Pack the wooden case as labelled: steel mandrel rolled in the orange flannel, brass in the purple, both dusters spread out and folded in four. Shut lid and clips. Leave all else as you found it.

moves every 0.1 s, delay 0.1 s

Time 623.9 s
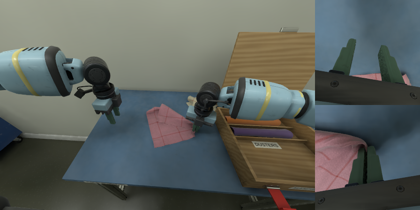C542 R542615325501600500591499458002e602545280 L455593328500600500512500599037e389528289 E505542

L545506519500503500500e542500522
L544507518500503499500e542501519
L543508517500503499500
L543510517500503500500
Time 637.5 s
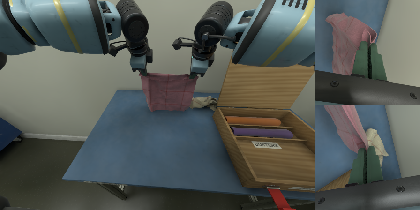C542 R534558358506587550515450585002e588521282 L482556363504587550508450586003e415512294 E505542

R503491521506497498500 L499492520506500499500e505498500
R502495517505500499500e495499501 L500495518505500500500
R502497513504500500500e496498501 L499496514504500500500
R502498507 L499498507
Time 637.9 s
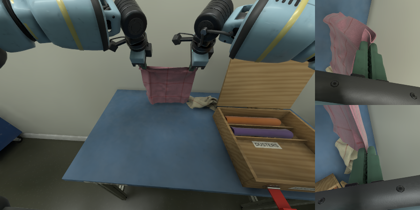C542 R534554367505582557506443582002e586520283 L481552371505582557507442582003e417511294 E505542

hold
hold
hold
hold
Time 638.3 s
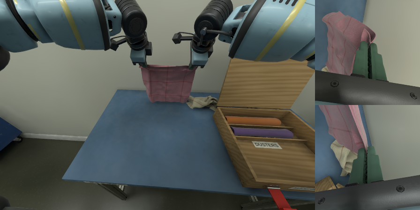C542 R534553369504581559506441581002e585520283 L481551373506581559507441580003e417512294 E505542

hold
hold
hold
hold
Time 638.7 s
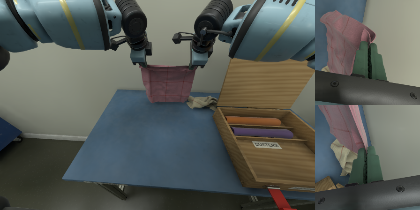C542 R534553369504581559506441581002e585520283 L481551373506581559507441580003e417512294 E505542

hold
hold
hold
hold
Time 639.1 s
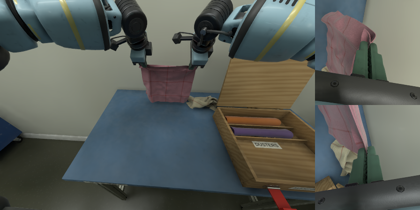C542 R534553369504581559506441581002e585520283 L481551373506581559507441580003e417512294 E505542

hold
hold
hold
hold
